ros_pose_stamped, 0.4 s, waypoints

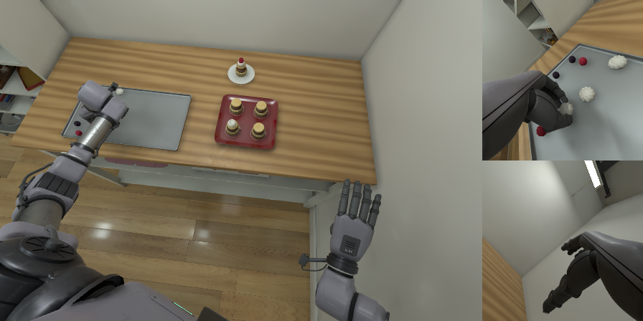R 416 -173 1003, 90 -3 -43, 42 30 86, 96, tips 15 -12 123, 26 105 124, 5 106 125, -16 106 122, -40 102 103. L 364 729 820, 0 0 -100, 16 -99 0, 24, tips 15 -28 125, 22 -68 125, 5 -66 126, -11 -40 62, -27 -38 56. Base. Camera 210 26 1524, 32 17 -93, 46 -89 0
right_pose: {position: {x: 0.4160, y: -0.1731, z: 1.0029}, orientation: {x: 0.507, y: 0.678, z: 0.306, w: 0.435}}
right_gripper: {position: 0.0960}
right_thumb: {thumb_x: 0.0150, thumb_y: -0.0121, thumb_z: 0.1231}
right_index: {index_x: 0.0259, index_y: 0.1055, index_z: 0.1244}
right_middle: {middle_x: 0.0050, middle_y: 0.1064, middle_z: 0.1253}
right_ring: {ring_x: -0.0161, ring_y: 0.1062, ring_z: 0.1217}
right_little: {little_x: -0.0397, little_y: 0.1020, little_z: 0.1032}
left_pose: {position: {x: 0.3638, y: 0.7293, z: 0.8200}, orientation: {x: -0.997, y: -0.082, z: 0.001, w: 0.001}}
left_gripper: {position: 0.0235}
left_thumb: {thumb_x: 0.0151, thumb_y: -0.0280, thumb_z: 0.1247}
left_index: {index_x: 0.0223, index_y: -0.0675, index_z: 0.1255}
left_middle: {middle_x: 0.0050, middle_y: -0.0656, middle_z: 0.1258}
left_ring: {ring_x: -0.0114, ring_y: -0.0399, ring_z: 0.0624}
left_little: {little_x: -0.0271, little_y: -0.0376, little_z: 0.0563}
base: {forward: 0.0000, left: 0.0000, turn_left: 0.000}

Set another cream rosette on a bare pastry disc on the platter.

right_pose: {position: {x: 0.4160, y: -0.1730, z: 1.0030}, orientation: {x: 0.508, y: 0.678, z: 0.305, w: 0.435}}
right_index: {index_x: 0.0259, index_y: 0.1054, index_z: 0.1244}
right_middle: {middle_x: 0.0050, middle_y: 0.1063, middle_z: 0.1253}
right_ring: {ring_x: -0.0161, ring_y: 0.1062, ring_z: 0.1218}
left_pose: {position: {x: 0.3706, y: 0.7137, z: 0.8684}, orientation: {x: -1.000, y: 0.003, z: -0.001, w: -0.002}}
left_gripper: {position: 0.0087}
left_thumb: {thumb_x: 0.0157, thumb_y: -0.0338, thumb_z: 0.1241}
left_index: {index_x: 0.0223, index_y: -0.0656, index_z: 0.1252}
left_middle: {middle_x: 0.0050, middle_y: -0.0624, middle_z: 0.1249}
left_ring: {ring_x: -0.0114, ring_y: -0.0409, ring_z: 0.0611}
left_little: {little_x: -0.0271, little_y: -0.0386, little_z: 0.0551}
